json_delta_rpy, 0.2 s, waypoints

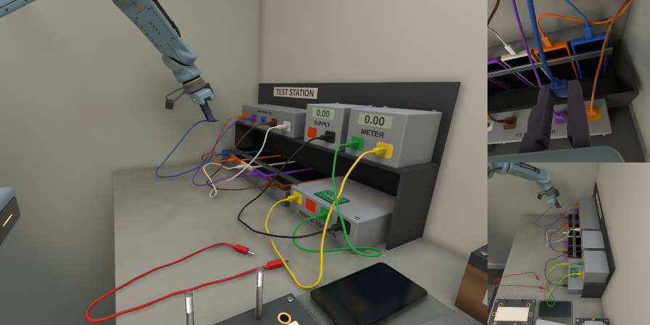R 649 342 183, 42 -3 -91, 3 100 -2, 15. Base. Camera 380 -433 275, 44 85 -28, 89 -45 2

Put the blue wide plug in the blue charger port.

{"arm": {"position": {"x": 64.9, "y": -72.3, "z": 2.3}, "rotation": {"roll": 0.9, "pitch": 0.5, "yaw": -2.7}, "grip": 0.00}, "base": {"forward": 0.0, "left": 0.2, "turn_left": 0.0}}
